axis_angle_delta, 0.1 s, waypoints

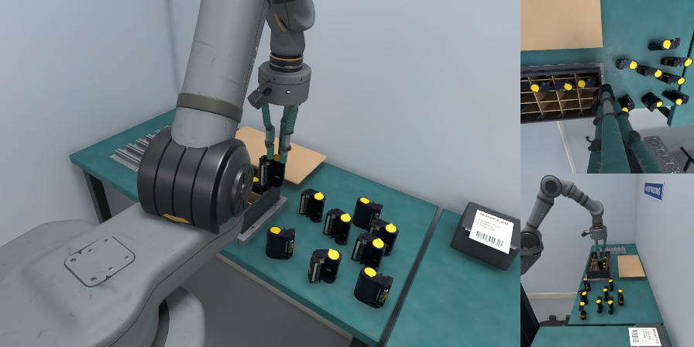R 571 95 194, 0 0 -100, 64 -77 0, 21. Base. Camera -7 -240 613, 68 45 -58, 57 -82 4

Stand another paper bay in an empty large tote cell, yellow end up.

position: 0.6 5.4 -0.3; rotation: 0.00 0.00 -1.00 8.5; gripper: 1.7
base: 0.0 0.0 0.0
